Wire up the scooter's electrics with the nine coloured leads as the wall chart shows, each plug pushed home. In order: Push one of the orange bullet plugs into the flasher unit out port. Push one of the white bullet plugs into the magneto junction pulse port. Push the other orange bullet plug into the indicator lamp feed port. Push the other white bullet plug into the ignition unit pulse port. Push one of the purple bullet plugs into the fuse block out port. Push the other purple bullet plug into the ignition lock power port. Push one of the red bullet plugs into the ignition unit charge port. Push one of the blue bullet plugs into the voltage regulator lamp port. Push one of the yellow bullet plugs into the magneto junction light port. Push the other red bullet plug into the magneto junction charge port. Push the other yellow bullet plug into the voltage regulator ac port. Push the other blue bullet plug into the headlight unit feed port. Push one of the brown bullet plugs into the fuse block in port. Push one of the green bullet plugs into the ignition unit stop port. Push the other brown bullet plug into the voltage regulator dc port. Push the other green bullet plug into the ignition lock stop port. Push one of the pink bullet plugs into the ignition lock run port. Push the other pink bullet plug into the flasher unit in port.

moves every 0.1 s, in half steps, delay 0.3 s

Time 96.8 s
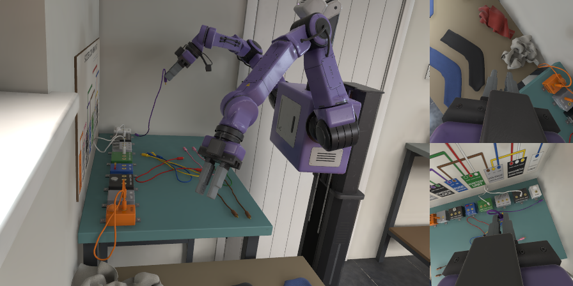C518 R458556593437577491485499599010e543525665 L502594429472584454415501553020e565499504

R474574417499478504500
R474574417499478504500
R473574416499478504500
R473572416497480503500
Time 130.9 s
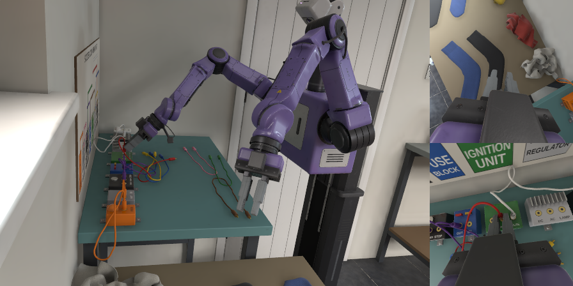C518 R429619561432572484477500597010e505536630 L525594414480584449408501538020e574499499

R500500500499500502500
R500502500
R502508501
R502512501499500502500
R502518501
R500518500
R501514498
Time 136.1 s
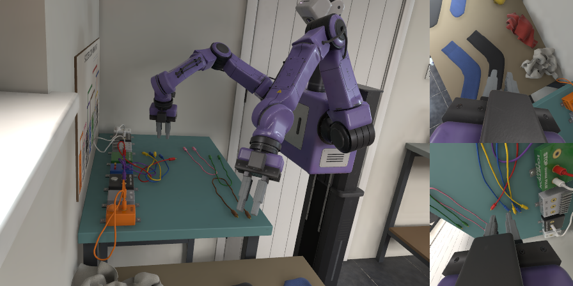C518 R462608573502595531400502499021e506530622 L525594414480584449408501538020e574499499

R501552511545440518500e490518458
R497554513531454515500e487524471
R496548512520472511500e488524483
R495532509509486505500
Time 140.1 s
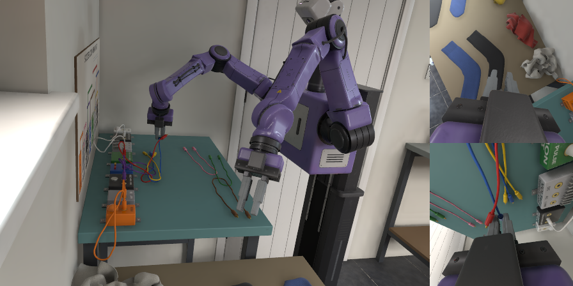C518 R455613590499593537400500500010e506533629 L525594414480584450408501538020e574499499

R442472515447568521500
R439476515447566527500
R437480514449566531500
R435484514453566536500
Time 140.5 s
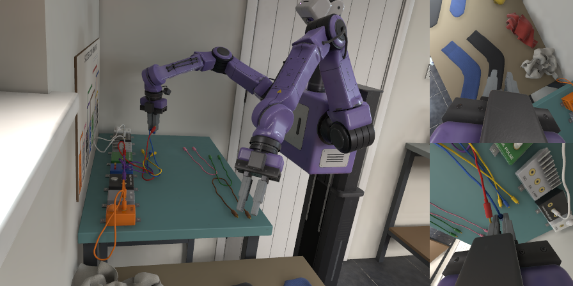C518 R447607592502600507407500536010e509535639 L525594414480584450408501538020e574499499

R432490514456568539500
R430496513460566542500e533526555
R430506513465568546500
R433516510470566550500
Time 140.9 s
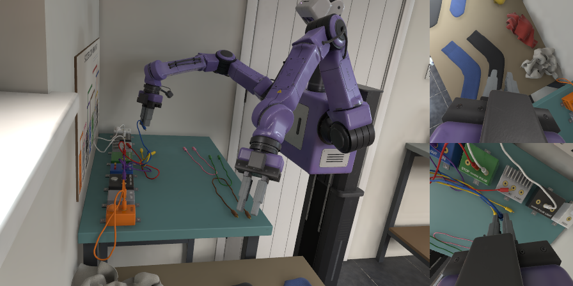C518 R437604594484597482425499566010e514538650 L525594414480584450408501538020e574499498

R438534506474564551500
R448550501478558549500
R463560495484542539500
R476560491490524525500
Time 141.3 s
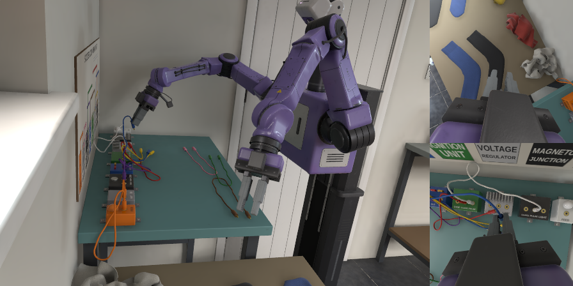C518 R426605597454586477455499589010e518542657 L525594414480584449408501538020e574499498

R488552493
R494540495
R498524499
R498512499
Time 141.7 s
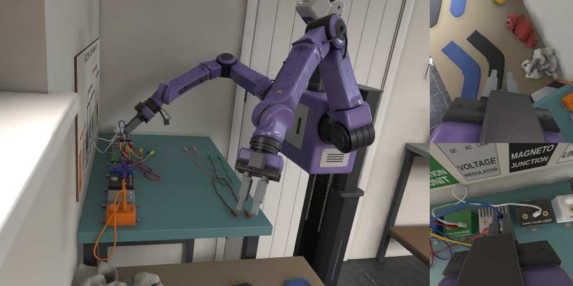C518 R420614597434573484476500597010e517542656 L525594414480584450408501538020e574499498

hold
hold
hold
hold
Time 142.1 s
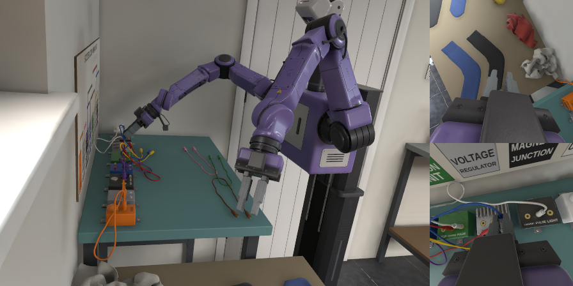C518 R419618596433572484477500597010e515543654 L525594414480584449408501538020e574499498

hold
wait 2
R502502501
R500506503
R500512503
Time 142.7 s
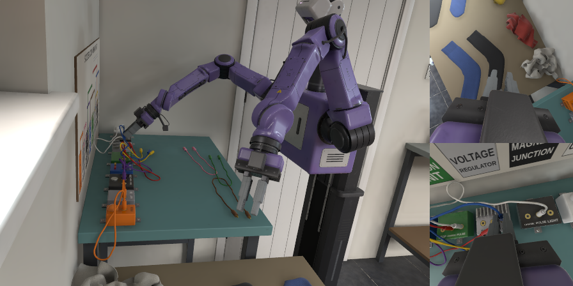C518 R419618596433572484477500597010e515543654 L525594414480584449408501538020e574499498

R500518503
R500522500
R500526500
R502532501
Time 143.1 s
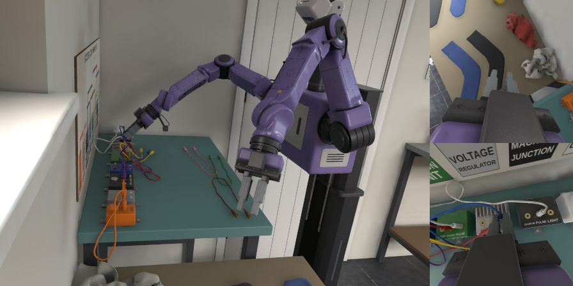C518 R420619596433572484477500597010e515544654 L525594414480584449408501538020e574499498

R500538500500500500500
R500534500
hold
hold
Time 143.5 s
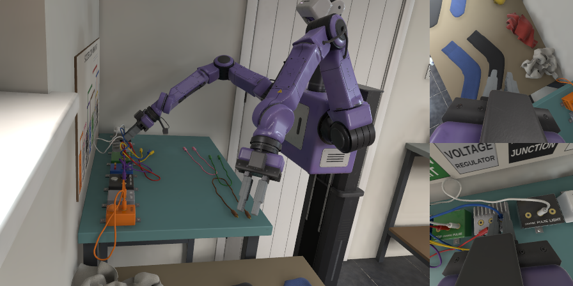C518 R420621596432571484477500597010e514545654 L525594414480584449408500538020e574499498

hold
hold
hold
R500512500
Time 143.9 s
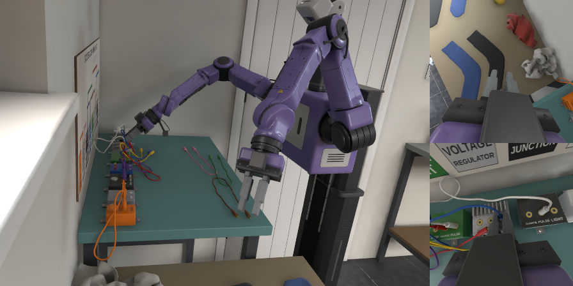C518 R420623596430570484477500597010e514546654 L526594414479584450408500538020e574499498

R500504500e500500500
R500502500
R500500500
hold
